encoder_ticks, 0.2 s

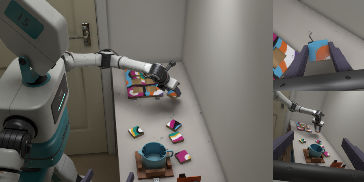R joints -6 57 32 102 -37 87 -74, 372 -305 309, 21 97 -7, 96 -19 21, 128. L joints 55 47 -53 89 -150 96 83, 590 435 74, 35 48 -81, 82 -58 0, 53. Torso joints 336. Base. Camera 514 -994 1192, -6 78 -62, 100 7 -1
1981,2695,2411,3209,1627,3040,1203,128,2676,2580,1447,3063,341,3137,2988,53,336,0,0,2048

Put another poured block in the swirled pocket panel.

1980,2695,2412,3209,1627,3040,1202,128,2698,2606,1407,3070,368,3180,3087,43,337,0,0,2048
